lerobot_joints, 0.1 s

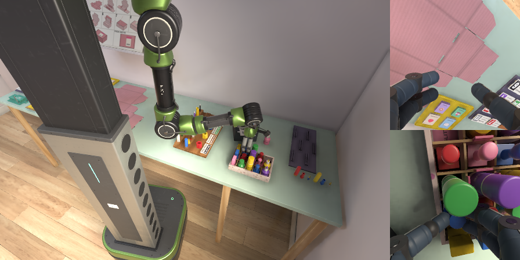R joints 81 -8 114 29 -91 116, 164 -556 62, -15 0 -99, -96 24 14, 10, tips 0 -14 144, 12 11 146, -12 15 146. L joints 18 -8 131 -50 -101 -108, 378 428 194, 17 23 -96, -28 94 17, 39, tips 0 29 145, 12 -27 146, -12 -27 146. Torso joints 651. Base. Camera -541 -443 792, 73 15 -67, 19 -98 -1
{"right_j1.pos": 81.4, "right_j2.pos": -8.4, "right_j3.pos": 114.0, "right_j4.pos": 28.5, "right_j5.pos": -90.8, "right_j6.pos": 116.0, "right_grip.pos": 8, "right_thumb_x.pos": 0.0, "right_thumb_y.pos": -13.8, "right_thumb_z.pos": 144.5, "right_index_x.pos": 11.5, "right_index_y.pos": 11.2, "right_index_z.pos": 145.5, "right_middle_x.pos": -11.5, "right_middle_y.pos": 14.8, "right_middle_z.pos": 145.8, "left_j1.pos": 18.0, "left_j2.pos": -7.6, "left_j3.pos": 131.5, "left_j4.pos": -50.3, "left_j5.pos": -100.8, "left_j6.pos": -108.3, "left_grip.pos": 31, "left_thumb_x.pos": 0.0, "left_thumb_y.pos": 28.7, "left_thumb_z.pos": 145.2, "left_index_x.pos": 11.5, "left_index_y.pos": -27.4, "left_index_z.pos": 146.1, "left_middle_x.pos": -11.5, "left_middle_y.pos": -27.4, "left_middle_z.pos": 146.1, "t1.pos": 651.5, "forward.pos": 0.0, "left.pos": 0.0, "turn_left.pos": 0.0}

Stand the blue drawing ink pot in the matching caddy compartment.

{"right_j1.pos": 81.4, "right_j2.pos": -8.4, "right_j3.pos": 114.0, "right_j4.pos": 28.5, "right_j5.pos": -90.8, "right_j6.pos": 116.0, "right_grip.pos": 9, "right_thumb_x.pos": 0.0, "right_thumb_y.pos": -15.8, "right_thumb_z.pos": 144.5, "right_index_x.pos": 11.5, "right_index_y.pos": 12.2, "right_index_z.pos": 145.5, "right_middle_x.pos": -11.5, "right_middle_y.pos": 15.8, "right_middle_z.pos": 145.8, "left_j1.pos": 18.0, "left_j2.pos": -7.6, "left_j3.pos": 131.5, "left_j4.pos": -50.3, "left_j5.pos": -100.8, "left_j6.pos": -108.3, "left_grip.pos": 31, "left_thumb_x.pos": 0.0, "left_thumb_y.pos": 29.0, "left_thumb_z.pos": 145.3, "left_index_x.pos": 11.5, "left_index_y.pos": -27.8, "left_index_z.pos": 146.2, "left_middle_x.pos": -11.5, "left_middle_y.pos": -27.8, "left_middle_z.pos": 146.2, "t1.pos": 651.5, "forward.pos": -0.1, "left.pos": 0.0, "turn_left.pos": 0.0}
